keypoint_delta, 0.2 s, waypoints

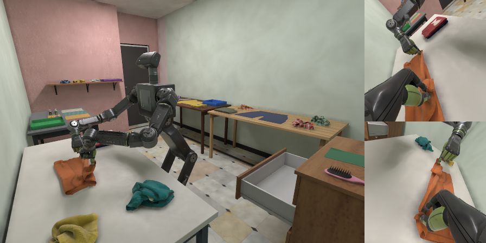R -713 554 1159, 8 99 6, 53 1 -85, 0, tips 16 40 123, 17 54 124, 6 45 63, -10 43 56, -22 41 51. L -537 505 935, -2 100 -2, 67 0 -75, 0, tips 15 -40 125, 16 -55 126, 6 -45 62, -10 -42 56, -22 -41 51. Base. Camera 1370, -1 27 96, 100 2 0

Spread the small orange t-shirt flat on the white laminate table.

R492500492501499507506499500t504533483i506469481m500500500r500500500l501499501 L481507484506501500500501507t506459476i510542474m500500501r500500500l500500500 B500500500
